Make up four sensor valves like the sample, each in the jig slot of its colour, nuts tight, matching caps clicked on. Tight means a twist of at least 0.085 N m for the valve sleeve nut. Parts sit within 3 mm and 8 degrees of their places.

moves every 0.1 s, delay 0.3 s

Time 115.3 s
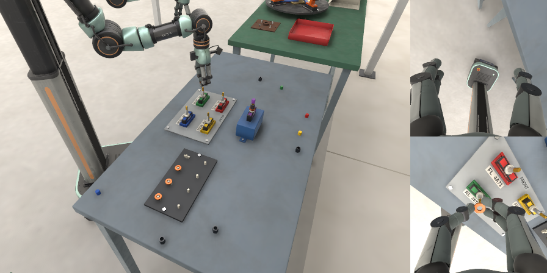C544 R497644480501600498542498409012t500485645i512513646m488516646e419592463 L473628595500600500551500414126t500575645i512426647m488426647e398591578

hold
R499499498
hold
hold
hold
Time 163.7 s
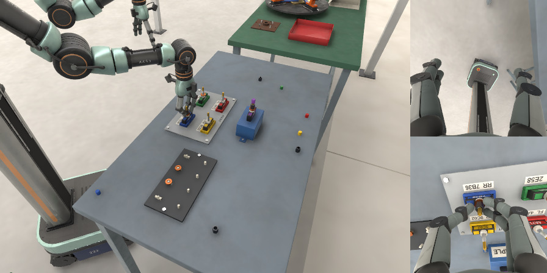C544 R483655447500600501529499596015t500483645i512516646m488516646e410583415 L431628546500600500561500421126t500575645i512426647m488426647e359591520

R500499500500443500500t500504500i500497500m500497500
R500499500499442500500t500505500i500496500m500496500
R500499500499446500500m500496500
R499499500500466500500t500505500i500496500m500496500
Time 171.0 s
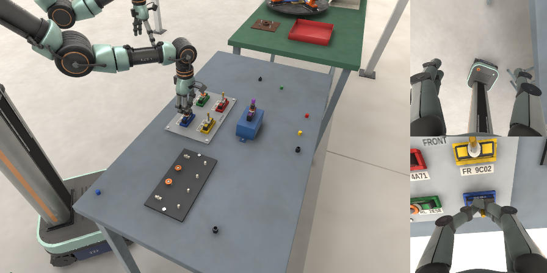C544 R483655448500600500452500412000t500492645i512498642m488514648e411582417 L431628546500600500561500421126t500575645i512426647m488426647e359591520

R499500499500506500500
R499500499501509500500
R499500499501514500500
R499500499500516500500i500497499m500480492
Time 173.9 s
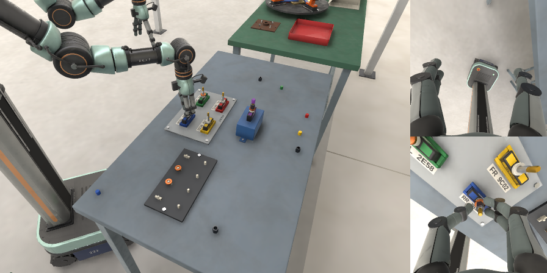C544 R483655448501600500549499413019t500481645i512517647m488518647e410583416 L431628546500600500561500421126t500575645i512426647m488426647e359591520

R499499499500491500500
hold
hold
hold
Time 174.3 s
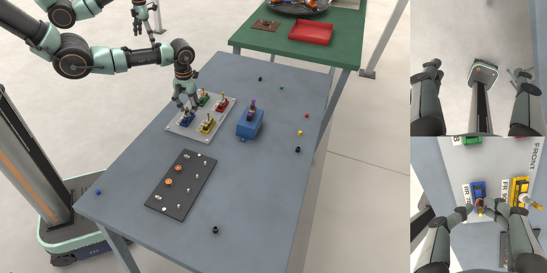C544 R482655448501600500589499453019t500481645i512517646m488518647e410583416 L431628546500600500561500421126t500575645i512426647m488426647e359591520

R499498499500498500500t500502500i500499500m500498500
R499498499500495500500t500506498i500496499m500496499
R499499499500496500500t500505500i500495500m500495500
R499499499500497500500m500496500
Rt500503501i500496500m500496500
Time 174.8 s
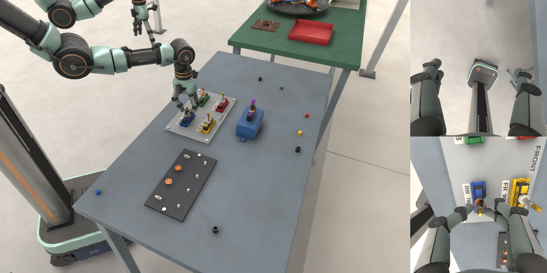C544 R482655448501600500590500457017t500482645i512517646m488517646e410583416 L431628546500600500561500421126t500575645i512426647m488426647e359591520

R499499500t500504500i500496500m500496500
Rt500505500i500496500m500496500
Rt500499500i500501500m500496500
R499499499500501499500i500501500m500495500
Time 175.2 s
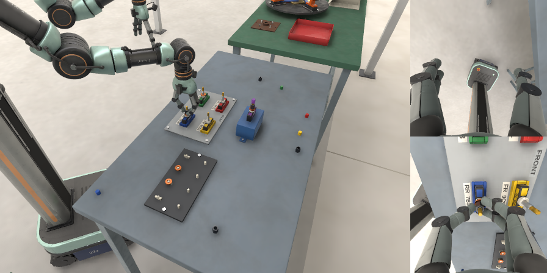C544 R482655448501600500592500461007t500487645i512512646m488512646e410583416 L431628546500600500561500421126t500575645i512426647m488426647e359591520

R499499499500507499500m500494500
R499500500500513500500t500501500m500499500
R499500500500516500500t500508498i500496499m500497498
R499500500500516500500t500510496i500494498m500496497
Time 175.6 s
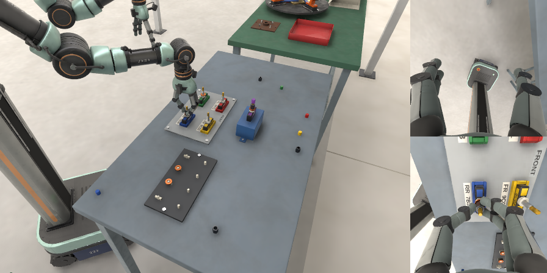C544 R482655448501600500592499460007t500487646i512511647m488510647e409583416 L431628546500600500561500421126t500575645i512426647m488426647e359591520

R499499500500516500500t500510495i500493497m500493496
R500499499500515500500t500511495i500492497m500491496
R500499499500516500500t500512495i500491497m500489496
R499499499500515500500t500513494i500490496m500488495
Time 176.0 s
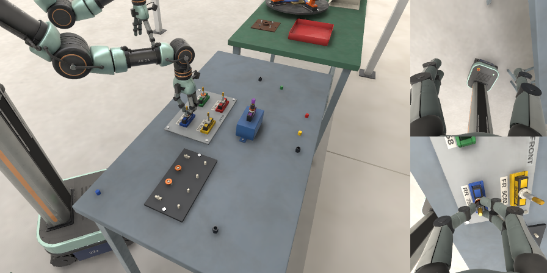C544 R482655448501600500581499441004t500489646i512511646m488509647e409583416 L431628546500600500561500421126t500575645i512426647m488426647e359591520

R499499499500499500500t500515493i500490495m500487494
R499499499
Ri500490496
Rm500488495
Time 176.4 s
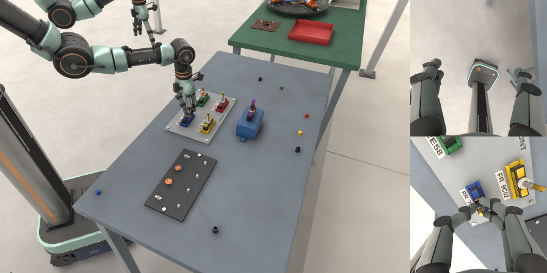C544 R482655448501600499565499424003t500489645i512509646m488509647e410583417 L431628546500600500561500421126t500575645i512426647m488426647e359591520

hold
Rt500513493i500491496m500489495
Rt500506497i500496498m500495498
Rt500499500i500501500m500501500
Rt500498500i500502500m500502500
Rt500497500i500503500m500503500
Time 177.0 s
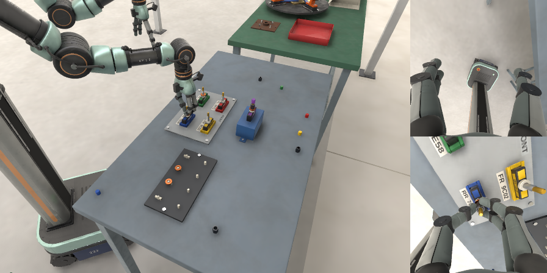C544 R482655448501600499570499429002t500490645i512509646m488508646e410583416 L431628546500600500561500421126t500575645i512426647m488426647e359591520

Rt500497500i500504500m500504500
Rt500495500i500506500m500507500
Ri500505500
hold
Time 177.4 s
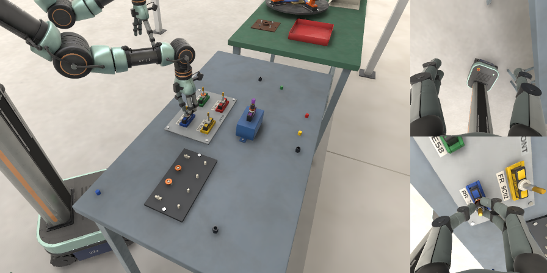C544 R482655448501600499570499429007t500486645i512511646m488511647e410583416 L431628546500600500561500421126t500575645i512426647m488426647e359591520

hold
hold
R499498500
Rt500498500i500502500m500502500
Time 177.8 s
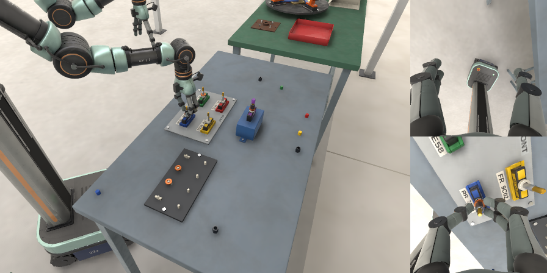C544 R482655448501600499570499429019t500482645i512517646m488518647e410583416 L431628546500600500561500421126t500575645i512426647m488426647e359591520

R499492499t500497500i500503500m500503500
R499484499
R498478496500502500500
R497473490500505500500
R496482476500512500500
R494494459500521500500
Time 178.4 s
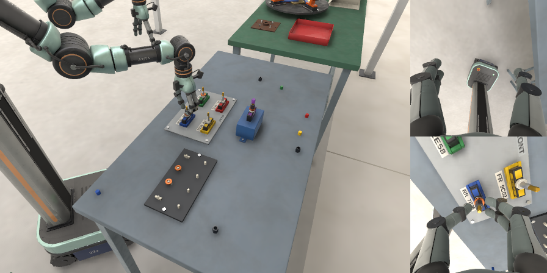C544 R483651448501600500570499428024t500479645i512520646m488520647e409584416 L431628546500600500561500421126t500575645i512426647m488426647e359591520

R492506445500527501500
R491510436501530500500
R491511434501530500500
R490511433500530501500
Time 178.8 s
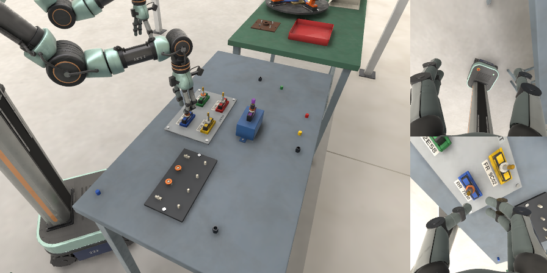C544 R481645438501600499556499417025t500479645i512520646m488520647e406587410 L431628546500600500561500421126t500575645i512426647m488426647e359591520

R490511433500530500500
R491512434500529500500
R491511436500528500500
R491509440500526500500
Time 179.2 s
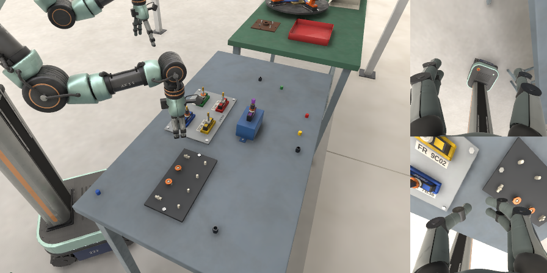C544 R478650409500600500513500401025t500479645i512520646m488520647e401591387 L431628546500600500561500421126t500575645i512426647m488426647e359591520

R493507454500520500500
R495505469500514500500
R497502486500507500500
hold
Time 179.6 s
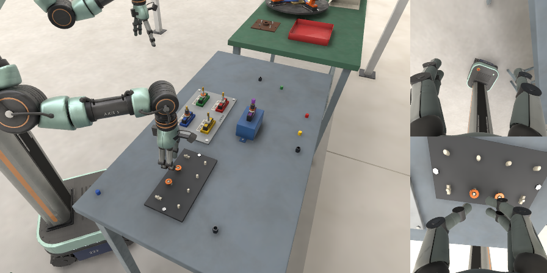C544 R474655382500600500471500404025t500479645i512520646m488521647e397588364 L431628546500600500561500421126t500575645i512426647m488426647e359591520

hold
hold
hold
hold
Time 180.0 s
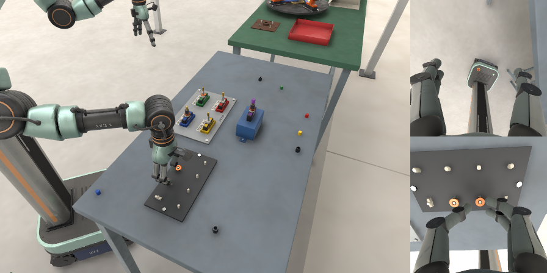C544 R473657373500600500459500409025t500479645i512520646m488521647e396585358 L431628546500600500561500421126t500575645i512426647m488426647e359591520

hold
hold
hold
hold
R498504501
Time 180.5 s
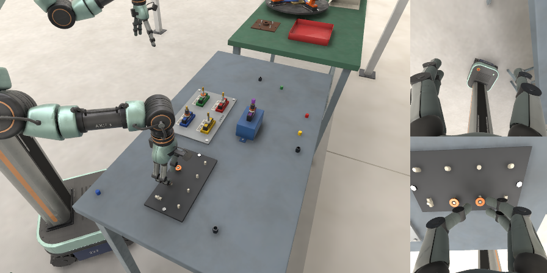C544 R473657373500600500459500409025t500479645i512520646m488521647e396585358 L431628546500600500561500421126t500575645i512426647m488426647e359591520

R497509501
R496513501500501500500
R497515501t500504500i500497500m500496500
R498513500i500496500m500495500
R499509501t500504500m500495500
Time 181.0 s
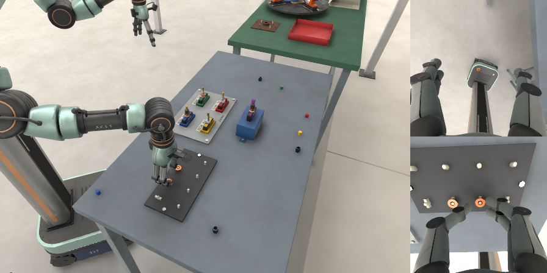C544 R473660373500600500459500409025t500479645i512520646m488521647e396586359 L431628546500600500561500421126t500575645i512426647m488426647e359591520

R498504501t500504500i500496500m500495500
Rt500504500i500496500m500495500
Rt500499500i500501500m500499500
Rt500503499i500499500m500498499
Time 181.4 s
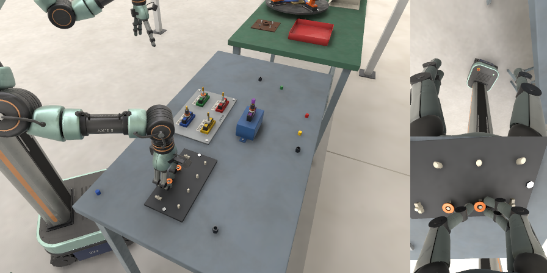C544 R472665374500600500458500409017t500483645i512517646m488516647e396587362 L431628546500600500561500421126t500575645i512426647m488426647e359591520

R499498500t500507497i500496498m500496498
R500492500i500495498m500495498
R499484500t500505498m500496498
R499481500m500496499
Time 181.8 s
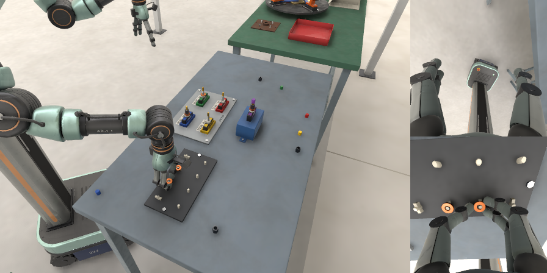C544 R472665373500600500458500409014t500484645i512517646m488514647e396587362 L431628546500600500561500421126t500575645i512426647m488426647e359591520

R498482500i500495499
R499488500t500505498
hold
Ri500494498
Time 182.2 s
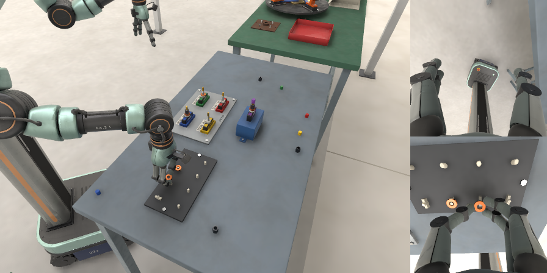C544 R472659373500600500458500409012t500485645i512516646m488513646e395586359 L431628546500600500561500421126t500575645i512426647m488426647e359591520

hold
hold
Rt500506498 B508499500
Ri500494498m500496499 B521498500
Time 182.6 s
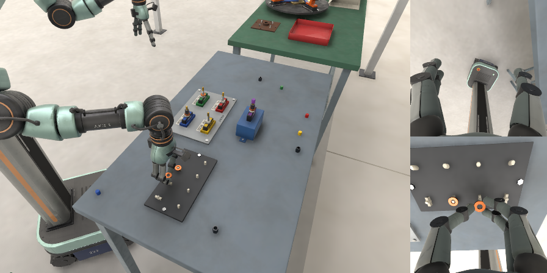C544 R472657373500600500458500409012t500485645i512516646m488513646e395586358 L431628546500600500561500421126t500575645i512426647m488426647e359591520

B535497500
R504502502500500500500 B545495501
R505502502 B551494501
Rt500506498i500493498m500496498 B552495500
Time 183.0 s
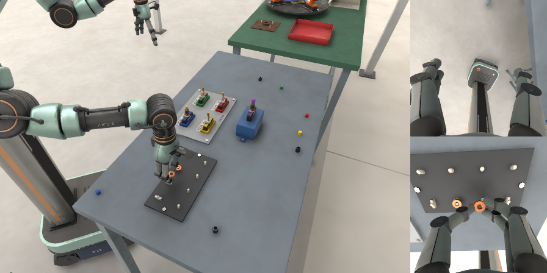C544 R476656374500600500458500409012t500485645i512516646m488513646e399586359 L435627547501600500561500421126t500575645i512426647m488426647e363591521

B548495500
B539496501
Rt500507498 B527497501
B513499500
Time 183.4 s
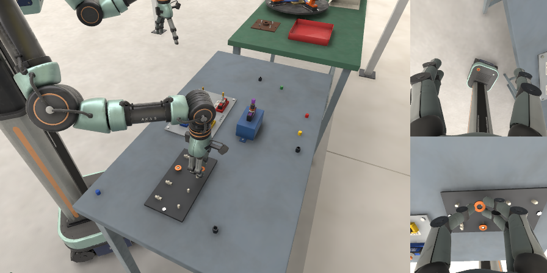C544 R500658380500600500458500409011t500485645i512516646m488512646e419586364 L459628553500600500561500421126t500575645i512426647m488426647e383591526

hold
hold
hold
hold
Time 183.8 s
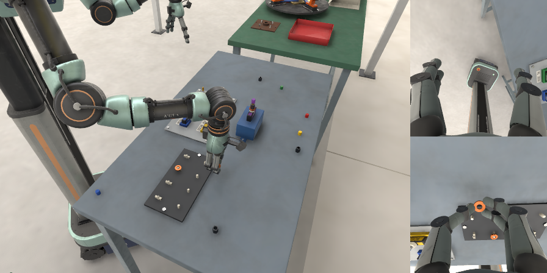C544 R509657383500600500458500409011t500486645i512515646m488512646e431586366 L468628555500600500561500421126t500575645i512426647m488426647e395591529

hold
hold
hold
hold
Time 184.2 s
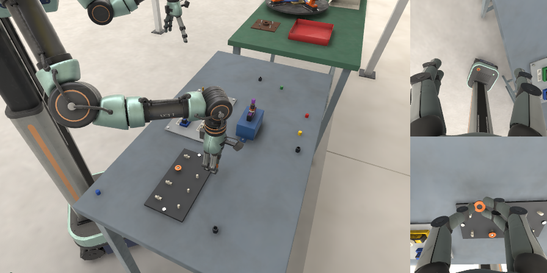C544 R508657382500600500458500409011t500486645i512515646m488512646e431586367 L467628555500600500561500421126t500575645i512426647m488426647e395591529

hold
R498497507500496500500
R498495517500490500500t500504498i500495498m500499500
R497490532499481500500
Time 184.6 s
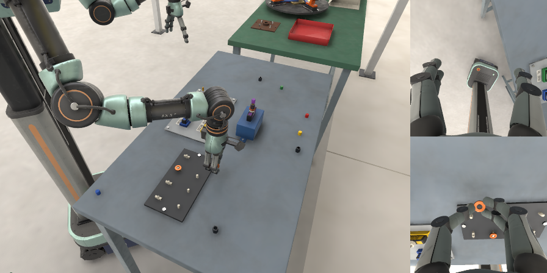C544 R508657383500600500458500409011t500486645i512515646m488512646e431586367 L467627555500600500561500421126t500575645i512426647m488426647e395591529

R495486545499474500500
R493484554499470500500
R492483558499468500500
R493482561499467500500
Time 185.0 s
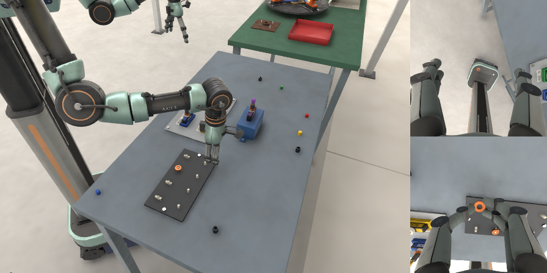C544 R508655393500600500478500402011t500486645i512516646m488513646e431588371 L467628555500600500561500421126t500575645i512426647m488426647e395591529

R494482560499469500500
R493485556500472500500
R494489549500476500500
R495494536500482500500
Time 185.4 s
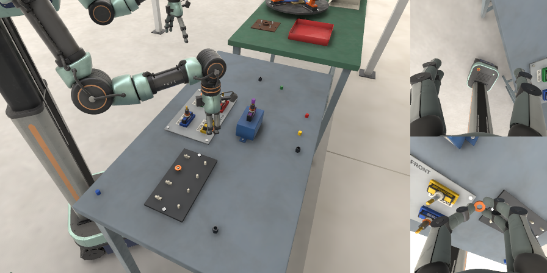C544 R505646421501600498532498405011t500486645i512516646m488513646e429595397 L467628555500600500561500421126t500575645i512426647m488426647e395591529

R496498523500488500500
R498500510
R499499502500499500500
hold
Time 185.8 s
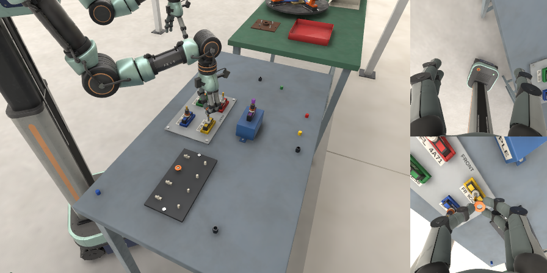C544 R503644437501600498556498417011t500486645i512516646m488513646e427595410 L467628555500600500561500421126t500575645i512426647m488426647e395591529

hold
hold
hold
R499500499
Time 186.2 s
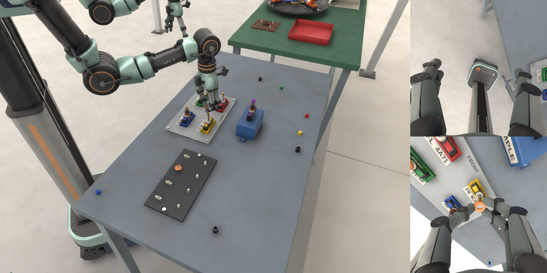C544 R502644439501600498558498418011t500486645i512515646m488513646e427594413 L467628555500600500561500421126t500575645i512426647m488426647e395591529

R500500498
hold
hold
hold
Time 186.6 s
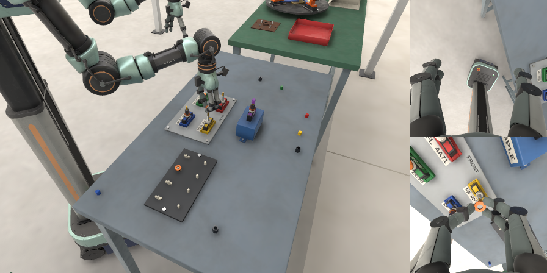C544 R503644439501600498558498418012t500485645i512515646m488513646e427594413 L467628555500600500561500421126t500575645i512426647m488426647e395591529

R498505500498500498500
R498511500496500496500
R498515500
R498516500
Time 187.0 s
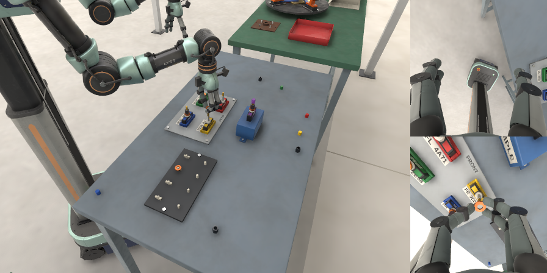C544 R503645438502600497558496418012t500485645i512515646m488513646e427594413 L467628555500600500561500421126t500575645i512426647m488426647e395591529

R499517500
R499517499
R499515499
R499513499t500503499i500497499
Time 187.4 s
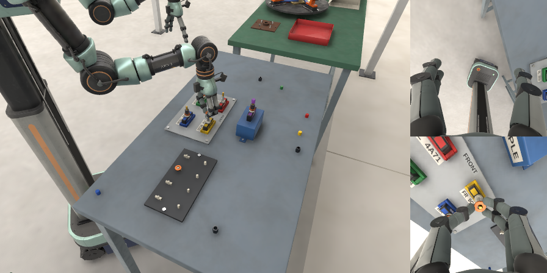C544 R502652439505600495558493419012t500485645i512515646m488513646e425595414 L467628555500600500561500421126t500575645i512426647m488426647e395591529

R499507500t500501500i500499500m500499500
Rt500499500i500501500m500501500
Rt500498500i500502500m500502500
Rt500497500i500503500m500504500
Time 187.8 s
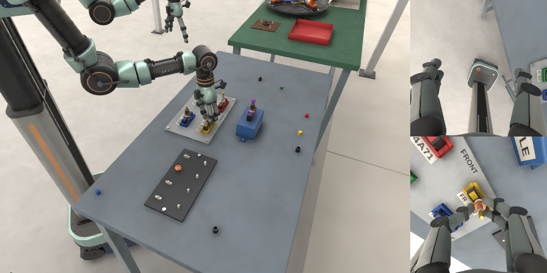C544 R502658438505600495558493419012t500485645i512515646m488513647e425595414 L467628555500600500561500421126t500575645i512426647m488426647e395591529

Rt500497500i500504500m500504500
Rm500504500
Rt500497500i500501500m500504500
hold
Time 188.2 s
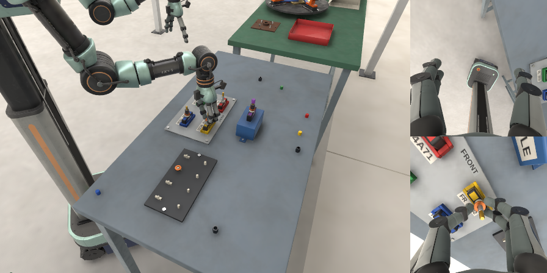C544 R502658439505600495558493419017t500482645i512518646m488516647e425595414 L467628555500600500561500421126t500575645i512426647m488426647e395591529

Ri500501500
hold
Rt500499500
hold
R499497499
R499490499
R499482499t500502500i500497500m500497500
R499472496500499500500t500503499i500498499m500497499
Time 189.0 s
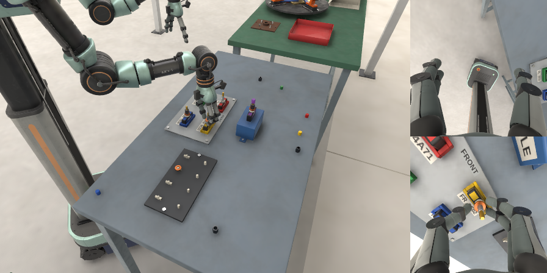C544 R502658439505600495558493419025t500479645i512521646m488521647e425595414 L467628555500600500561500421126t500575645i512426647m488426647e395591529

R499468490500496500500t500502500i500498500m500498500
R500478474500490500500t500502500m500498500
R501492457500484501500t500500501m500499500
R502502443501479501500t500502500i500499500m500498500
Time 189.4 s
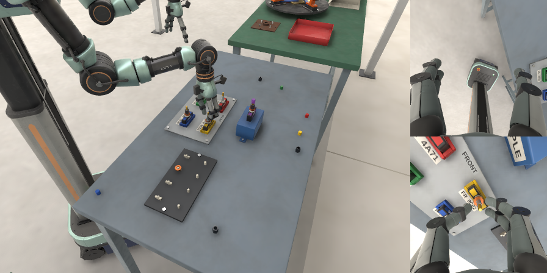C544 R502650438505600495558493419022t500480645i512519646m488519647e425595413 L467628555500600500561500421126t500575645i512426647m488426647e395591529

R502507434501475501500t500500501m500501500
R502509431500474501500m500501500
R502509431500474502500t500499500m500501500
R501508433501476502500
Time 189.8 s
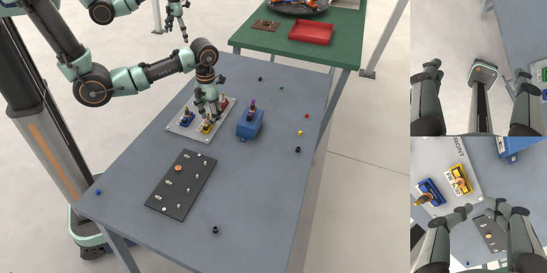C544 R503646418505600497578494438019t500482645i512518646m488517646e425595389 L467628555500600500561500421126t500575645i512426647m488426647e395591529

R501508434501477501500
R502508433500478501500
R502508432500479501500
R501508433500482501500
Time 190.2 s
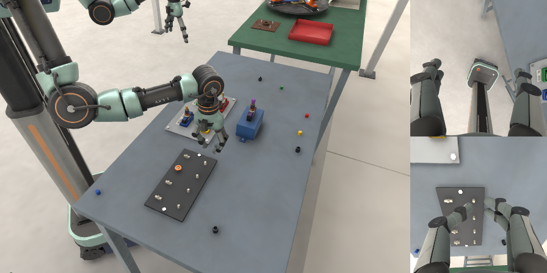C544 R504650391504600499594496467020t500481646i512518646m488518647e426588367 L467628555500600500561500421126t500575645i512426647m488426647e395591529

R501508434500485501500
R501508436499488501500
R501506445499492501500
R501504458499495500500
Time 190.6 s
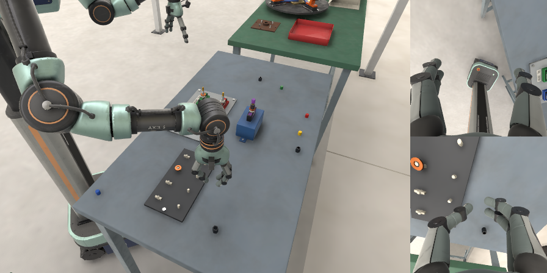C544 R506654362502600501600498498020t500481645i512518646m488518647e428575350 L467628555500600500561500421126t500575645i512426647m488426647e395591529

R500502475499497500500
R499500488
hold
hold
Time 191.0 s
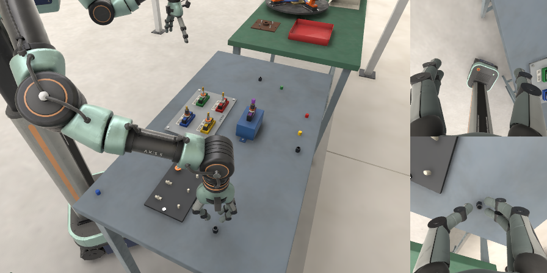C544 R507658336500600500599500511020t500481645i512518646m488518647e434569347 L467628555500600500561500421126t500575645i512426647m488426647e395591529

hold
hold
hold
hold
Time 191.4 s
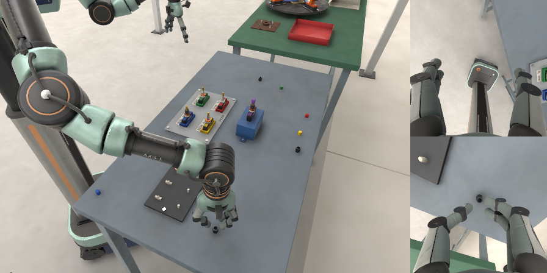C544 R507658334500600500599500512020t500481645i512518646m488518647e434569347 L467628555500600500561500421126t500575645i512426647m488426647e395591529

R499498502
hold
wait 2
R498503501500494500500
R498509501500489500500
